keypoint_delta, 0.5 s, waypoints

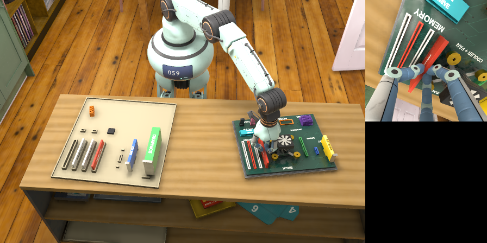R 268 1121 872, 3 100 -1, 99 -3 10, 0, tips 0 -11 145, 3 5 145, -5 5 143. Base. Camera 1176, -3 74 67, 100 4 0

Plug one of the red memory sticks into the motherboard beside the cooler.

R500522499445502497554499508t500538468i461474445m539475450 B500500500
